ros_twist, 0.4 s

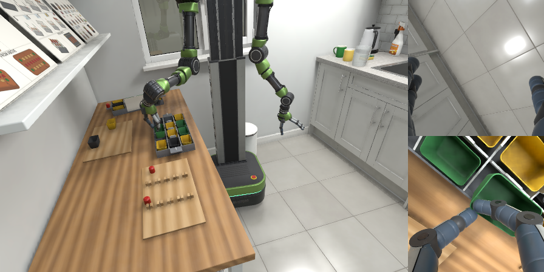R 384 -504 962, -8 0 -100, 59 81 -5, 11, tips 0 -7 144, 12 5 143, -12 37 147. L 196 382 687, 29 41 -87, -50 -71 -50, 126, tips 0 75 145, 12 -74 147, -12 -74 147. Base. Camera 1485 -276 1539, -85 3 -53, 10 99 -10

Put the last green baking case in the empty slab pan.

right_twist: {linear: {x: 0.000, y: 0.001, z: -0.080}, angular: {x: 0.00, y: 0.00, z: 0.00}}
right_gripper: {position: 0.000}
right_thumb: {thumb_x: 0.000, thumb_y: 0.000, thumb_z: 0.000}
right_index: {index_x: 0.000, index_y: 0.000, index_z: 0.000}
right_middle: {middle_x: 0.000, middle_y: 0.000, middle_z: 0.000}
left_twist: {linear: {x: 0.000, y: 0.000, z: 0.000}, angular: {x: 0.00, y: 0.00, z: 0.00}}
left_gripper: {position: 0.126}
left_thumb: {thumb_x: 0.000, thumb_y: 0.000, thumb_z: 0.000}
left_index: {index_x: 0.000, index_y: 0.000, index_z: 0.000}
left_middle: {middle_x: 0.000, middle_y: 0.000, middle_z: 0.000}
cmd_vel: {linear: {x: 0.000, y: 0.000}, angular: {z: 0.000}}
